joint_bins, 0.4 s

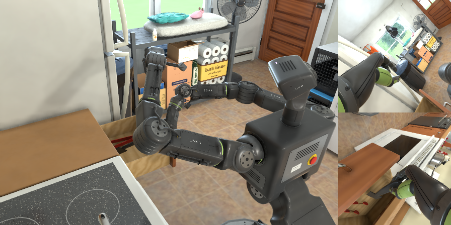R joints 93 -17 -86 53 -56 60 41, 433 317 157, 35 76 -55, -90 12 -41, 6, tips 15 36 124, 22 56 126, 3 56 125, -12 50 121, -28 53 110. L joints -24 117 55 101 108 -38 2, 526 264 432, 59 -15 -79, -65 49 -58, 5, tips 15 -32 125, 16 -61 125, 7 -44 75, -10 -41 66, -21 -39 60. Torso joints 252. Camera -461 793 908, 72 -44 -54, -51 -86 1

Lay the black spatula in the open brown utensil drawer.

103 122 138 106 141 114 130 0 128 128 128 128 128 128 128 128 128 128 128 128 128 128 128 128 128 128 128 128 128 128 13 128 128 128 128 128 128 128 128 128 128 128 128 128 128 128 128
